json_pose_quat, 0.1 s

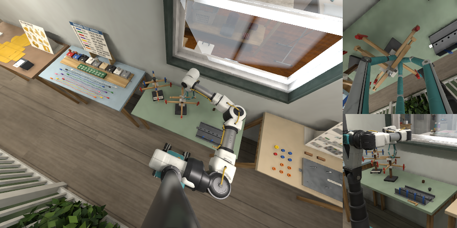R 589 93 271, -2 -3 -100, -89 -45 3, 11, tips 0 -18 198, 3 7 198, -8 6 197. Base. Camera 37 19 1187, 35 15 -92, 39 -92 0
{"arm": {"position": [0.589, 0.093, 0.271], "rotation": [0.015, 0.851, -0.524, -0.001], "gripper": 0.011, "thumb": [0.000, -0.018, 0.198], "index": [0.003, 0.007, 0.198], "middle": [-0.008, 0.006, 0.197]}, "base": [0.000, 0.000, 0.000]}

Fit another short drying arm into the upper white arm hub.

{"arm": {"gripper": 0.028, "thumb": [0.000, -0.027, 0.199], "index": [0.017, 0.012, 0.199], "middle": [-0.017, 0.010, 0.198]}}
